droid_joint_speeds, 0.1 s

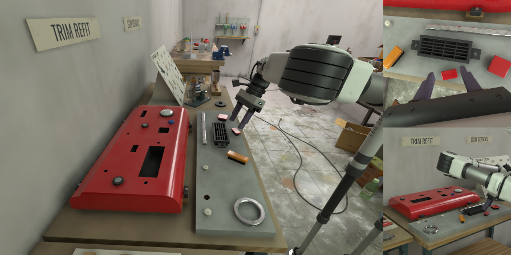R joints -27 103 95 129 103 92 -126, 620 -187 918, 37 16 -91, 39 -92 0, 57. Torso joints 634. Base. Camera 752 481 1275, 6 -86 -51, -100 -8 3

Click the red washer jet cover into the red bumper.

[0.04, -0.08, 0.17, 0.03, 0.16, -0.06, -0.09, 0.48, 0.001, 0.000, 0.000, 0.00]
